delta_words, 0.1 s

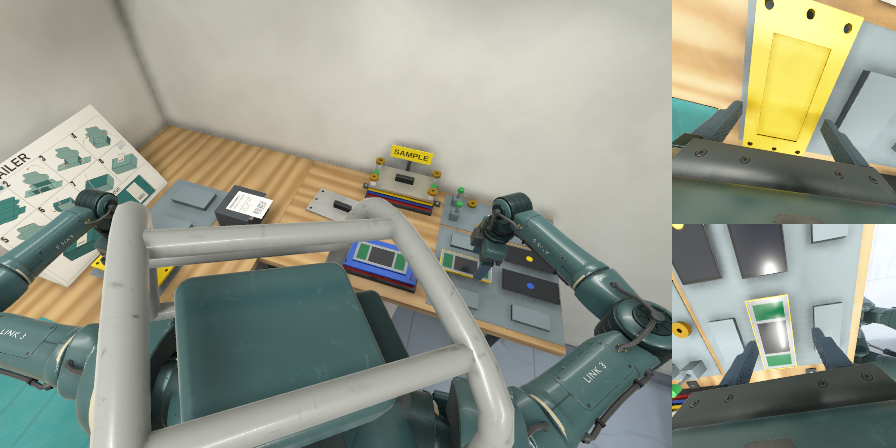R 388 729 474, 1 100 0, -25 0 -97, 75. L -506 754 491, 0 100 0, 31 0 95, 110. Base. Camera 1654, 2 77 63, 100 -2 0

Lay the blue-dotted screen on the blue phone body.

R right 53 down 14 near 11 cw 1 L right 1 down 1 tipaway 0 B500500500
